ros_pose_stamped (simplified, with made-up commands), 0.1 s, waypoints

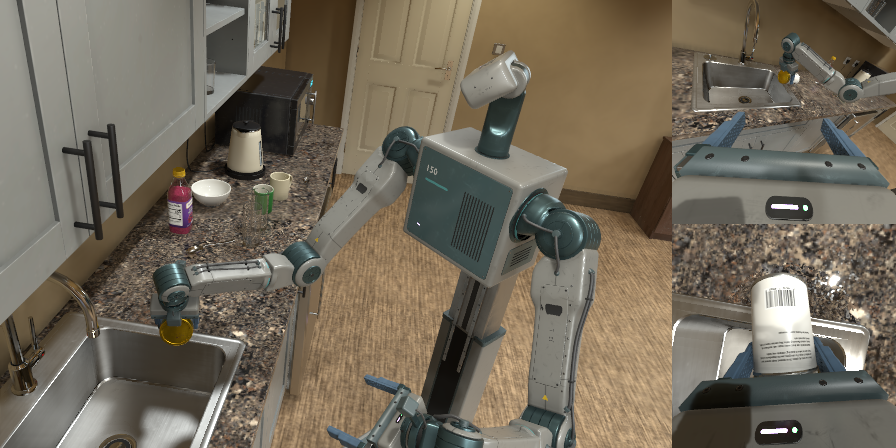R 676 -364 83, -19 -33 -92, -86 50 0, 76. L 585 191 266, 19 -93 -31, -92 -28 28, 110. Camera 1091 632 1028, -58 -64 -50, -78 62 11
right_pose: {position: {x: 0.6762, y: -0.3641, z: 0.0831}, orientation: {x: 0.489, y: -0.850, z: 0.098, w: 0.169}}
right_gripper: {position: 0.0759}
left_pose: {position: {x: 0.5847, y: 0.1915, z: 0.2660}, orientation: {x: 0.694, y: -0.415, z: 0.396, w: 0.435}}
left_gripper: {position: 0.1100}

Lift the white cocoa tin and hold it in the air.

right_pose: {position: {x: 0.7030, y: -0.3249, z: 0.1066}, orientation: {x: 0.471, y: -0.879, z: 0.036, w: 0.064}}
right_gripper: {position: 0.0657}
left_pose: {position: {x: 0.6141, y: 0.1466, z: 0.2441}, orientation: {x: 0.649, y: -0.450, z: 0.413, w: 0.454}}
